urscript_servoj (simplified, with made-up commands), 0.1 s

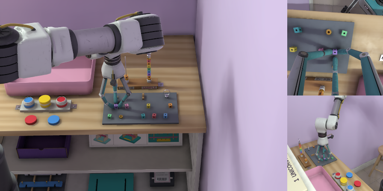R joints 79 23 -122 94 74 -55 -23, 527 -64 21, 0 0 -100, -21 98 0, 17, tips 0 -15 200, 12 7 200, -14 8 199. Torso joints 499. Base. Camera -436 -1002 1231, 58 48 -66, 63 -78 -2
servoj([1.3841, 0.3969, -2.1361, 1.6485, 1.3000, -0.9651, -0.3964])
rq_move(231)
set_thumb([0.000, -0.015, 0.200])
set_index([0.012, 0.007, 0.200])
set_middle([-0.014, 0.008, 0.199])
set_torso([0.499])
set_base([0.000, 0.000, 0.0000])

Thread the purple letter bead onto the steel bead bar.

servoj([1.3841, 0.3970, -2.1370, 1.6488, 1.2991, -0.9645, -0.3955])
rq_move(238)
set_thumb([0.000, -0.014, 0.198])
set_index([0.009, 0.005, 0.199])
set_middle([-0.011, 0.006, 0.198])
